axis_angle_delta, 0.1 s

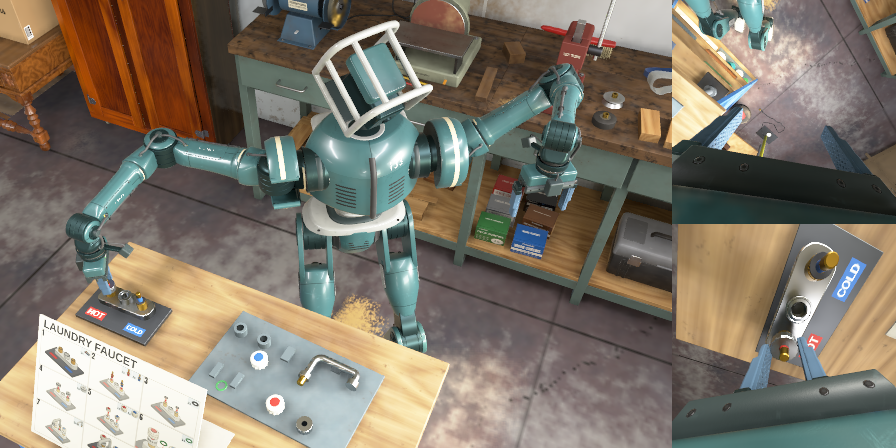R 147 -693 80, -1 0 -100, 100 0 -1, 37. L 310 354 325, 0 0 -100, 0 100 0, 110. Base. Camera 1277 -284 1384, -68 12 -72, 17 98 -1

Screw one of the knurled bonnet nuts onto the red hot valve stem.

right position: 0.0 0.1 -0.1; rotation: 0.00 0.00 -1.00 27.5; gripper: 0.0
left position: 0.0 0.0 0.0
base: 0.0 0.0 0.0
